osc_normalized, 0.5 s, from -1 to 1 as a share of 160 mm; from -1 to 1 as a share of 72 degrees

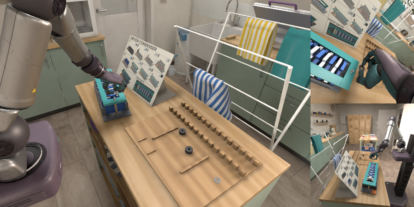R 423 270 147, 0 0 -100, 100 -8 0, 9, tips 18 30 107, 18 62 108, 6 45 64, -10 42 58, -22 41 52. Base. Camera 257 -480 639, 35 72 -59, 90 -44 0

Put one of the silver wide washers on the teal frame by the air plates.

[-0.010, 0.011, -0.021, -0.001, 0.000, 0.004, 1.00, 0.000, 0.000, 0.000, 0.000, 0.000, 0.000, 0.000, 0.000, 0.000, 0.000, 0.000, 0.000, 0.000, 0.000, 0.000, 0.000, 0.000, 0.000]
